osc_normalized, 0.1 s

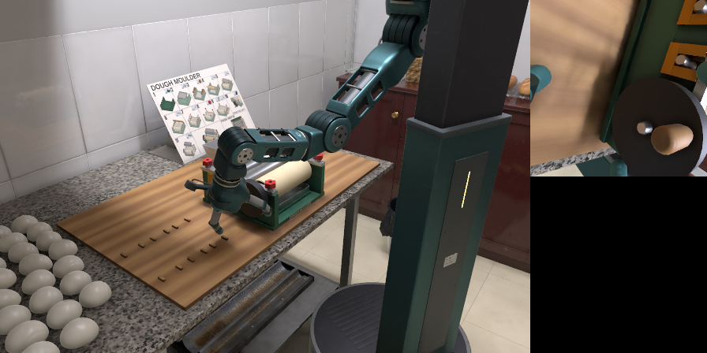R 90 491 84, 48 -44 -76, 13 -82 56, 135, tips 0 -74 152, 71 41 150, -63 36 153. Base. Camera -788 870 644, 80 -41 -44, -46 -89 -1

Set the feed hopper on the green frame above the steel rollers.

[-0.014, 0.033, 0.000, 0.000, 0.000, 0.000, -0.77, 0.000, 0.000, 0.000, -0.007, -0.004, 0.003, 0.000, 0.000, 0.000, 0.000, 0.000, 0.000]
